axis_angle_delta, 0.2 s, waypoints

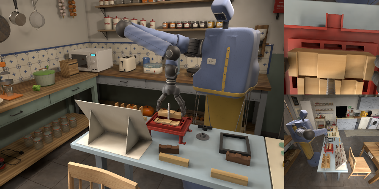R 575 -154 983, 0 0 -100, -18 98 0, 143, tips 0 -83 178, 15 82 179, -15 82 179. Base. Camera 1665 417 1520, -76 -55 -33, -58 81 -3

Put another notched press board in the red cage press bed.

position: 0.4 0.1 -1.3; gripper: 12.8; thumb: 0.0 3.5 0.4; index: 0.0 -2.6 0.4; middle: 0.0 -2.7 0.4
base: 0.0 0.0 0.0
